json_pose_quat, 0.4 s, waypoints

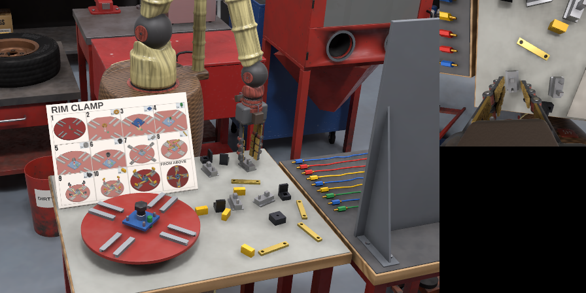R 380 214 51, 0 -1 -100, 13 -99 1, 39. Base. Camera 2006 -618 1041, -81 36 -47, 39 92 4
{"arm": {"position": [0.380, 0.214, 0.051], "rotation": [0.004, 0.998, 0.067, 0.000], "gripper": 0.039}, "base": [0.000, 0.000, 0.000]}

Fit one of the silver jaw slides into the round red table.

{"arm": {"position": [0.381, 0.214, 0.031], "rotation": [0.002, 0.998, 0.062, 0.002]}}
